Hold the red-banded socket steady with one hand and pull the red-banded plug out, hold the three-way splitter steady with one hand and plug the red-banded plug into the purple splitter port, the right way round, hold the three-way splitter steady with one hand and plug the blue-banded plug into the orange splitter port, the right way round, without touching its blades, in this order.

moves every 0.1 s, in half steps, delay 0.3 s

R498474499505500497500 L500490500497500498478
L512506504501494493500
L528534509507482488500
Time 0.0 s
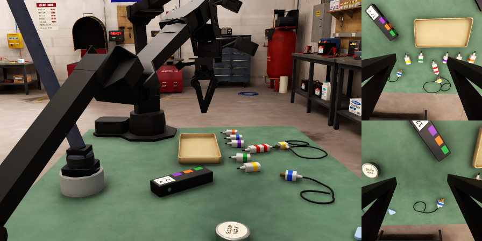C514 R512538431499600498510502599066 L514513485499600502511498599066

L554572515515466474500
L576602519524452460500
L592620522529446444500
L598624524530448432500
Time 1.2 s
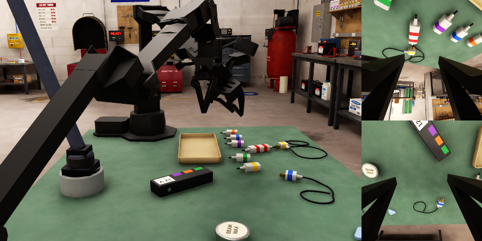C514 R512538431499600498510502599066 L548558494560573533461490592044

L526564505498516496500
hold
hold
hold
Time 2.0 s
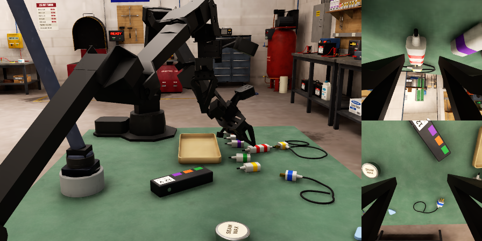C514 R512538431499600498510502599066 L556576496569568524473494596044

L525518491498502493500
L522516497
L518510499498502496500
L516504500
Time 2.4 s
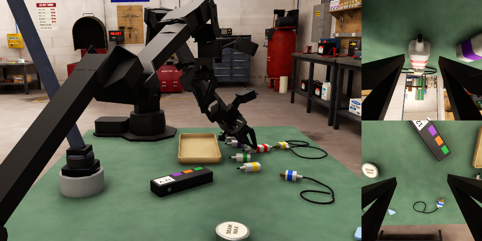C514 R512538431499600498510502599066 L558579495571567523473495596044

hold
L508494499
L508494499498500499460
L507494501498500499460
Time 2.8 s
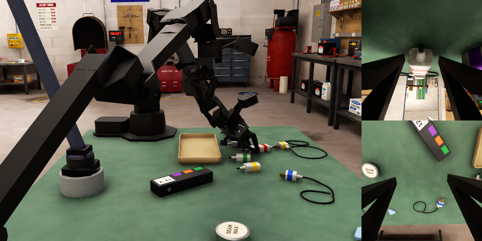C514 R512538431499600498510502599066 L559581495572566523475495597044

L508494499498500499460
L508494499498500499465
hold
hold
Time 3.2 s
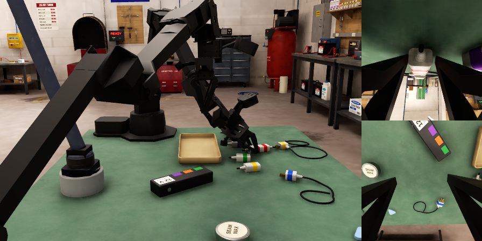C514 R512538431499600498510502599066 L559581495572566522475495597026

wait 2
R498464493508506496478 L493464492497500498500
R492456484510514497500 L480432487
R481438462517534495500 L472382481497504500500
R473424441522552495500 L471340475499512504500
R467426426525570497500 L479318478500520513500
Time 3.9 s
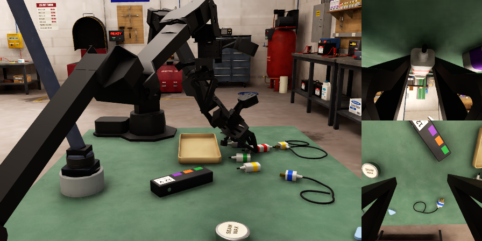C514 R512540430498600497511503599061 L559581495571566523474494596024

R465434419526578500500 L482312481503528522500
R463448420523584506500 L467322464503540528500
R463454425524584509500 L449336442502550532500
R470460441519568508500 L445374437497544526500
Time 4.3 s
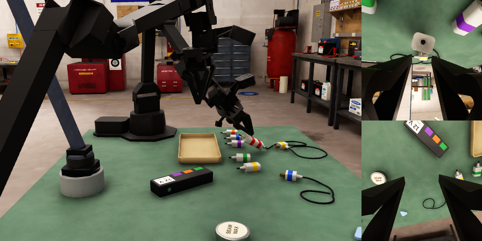C514 R507533423499600505539496592044 L554561493569570521483487598023

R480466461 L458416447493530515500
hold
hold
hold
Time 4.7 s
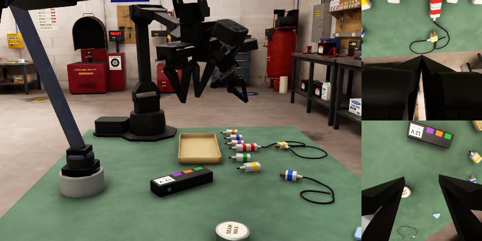C514 R503530414498599514572492569044 L549542488559580511508481598000

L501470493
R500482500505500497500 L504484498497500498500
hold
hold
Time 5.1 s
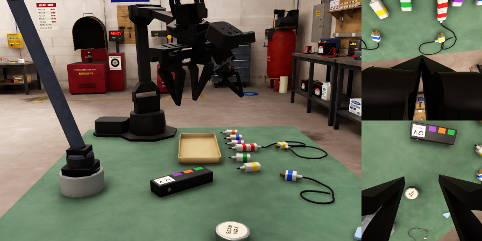C514 R501530412497599515577492564044 L545540484556582507514482597000

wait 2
L502500507497496490532
L499522517495490483500
L494558533495482473500
L491582541496480466500
L492596549493484464500
L495602552489490466500
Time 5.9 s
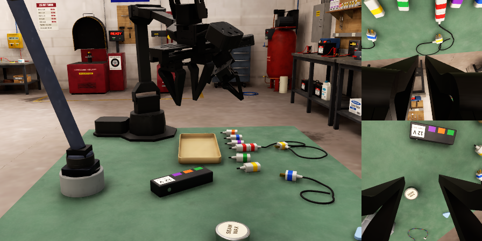C514 R501530412497599515577492564044 L546545487560579510506483598017

L503602548487498474500
L509594537487502484500
L517578524491506493500
L522560515494504498500
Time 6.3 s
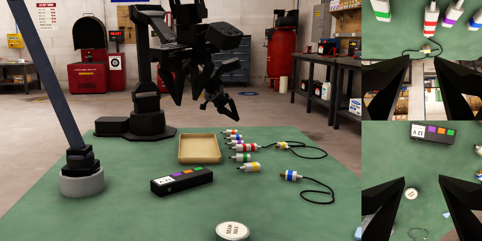C514 R501530412497599515577492564044 L545559495571569513493488599032

L518536506496504499500
hold
L507504501
hold
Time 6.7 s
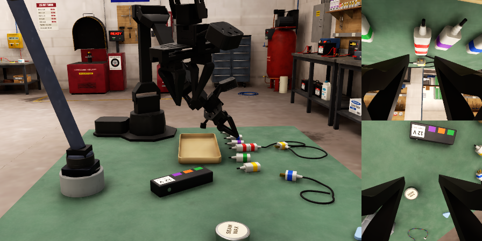C514 R501530412497599515577492564044 L547572498574566508495494600032

L506500502
L506506502
L509514502
R500480500 L512522501
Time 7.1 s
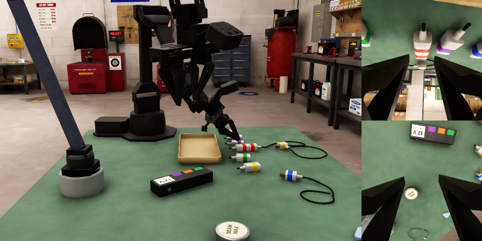C514 R501530412497599515577492564044 L547573498574567507496494600032

L514528501
L516530502
L514528501
L513522503498500499500
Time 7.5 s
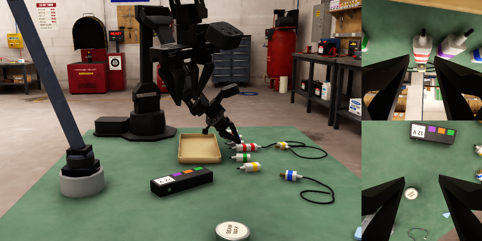C514 R501530412497599515577492564044 L548576498574566507496495600032

L512514501
L509508502
hold
hold
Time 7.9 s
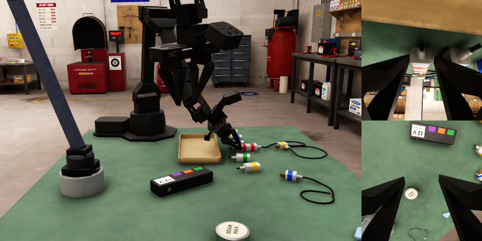C514 R501530412497599515577492564044 L549580498574567507496495600032

L504498501498498499468
hold
hold
hold
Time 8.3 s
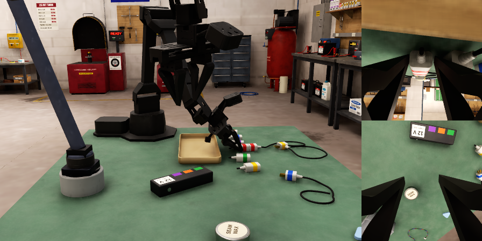C514 R501530412497599515577492564044 L550581498574566506496495600032

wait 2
R489474481507516501500 L503464492497500498500
R480468461510534503500 L501428486
R466458440515558510500 L501378483498504499500
R461454433520576513500 L502338481500506500500
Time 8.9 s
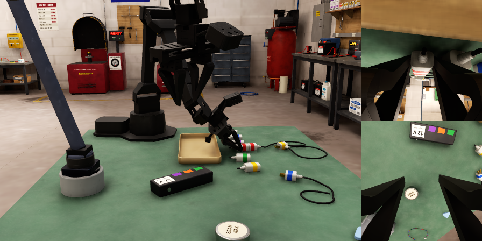C514 R501530412497599515577492564044 L550581498575566507495495600024

R460470463519582518500 L498320486503510505500
R463488504518578519500 L493316489509516512500
R475496539518562516500 L478324470509524517500
R484490553517546511500 L461338443508532522500
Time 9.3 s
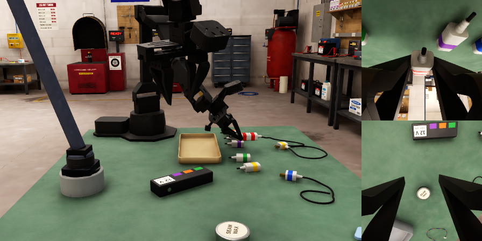C514 R497528405496598519591495542044 L549570498573567508498490599024

R490484545513528506500 L439368409506542528500
L418398377505554529500
L408426359499566530500
L405448352496574528500
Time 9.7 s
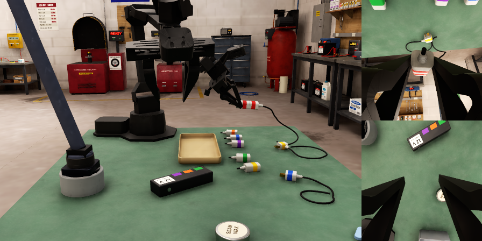C514 R493528408496596529600504501044 L546544494566575506515479597024

L402464349490582525500
L401470348484586520500
L398474346476590514500
L399476344470590509500
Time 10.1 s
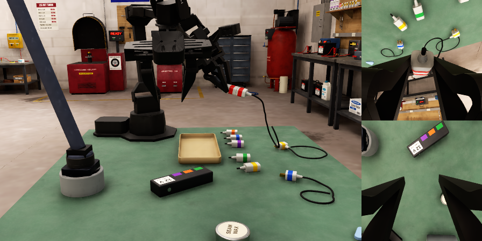C514 R493529410496595530600505497044 L534535477552585490547481586024

L400476345465588506500
L401474348462584500500
L406472357458574498500
L413472368460562496500
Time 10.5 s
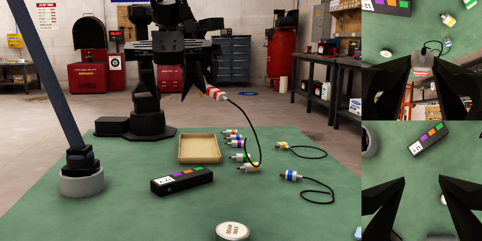C514 R493529410496595530600505497044 L518534455531588464584492554024

L428472387465548496500
L445472411472534496500
L466472440480520497500
hold
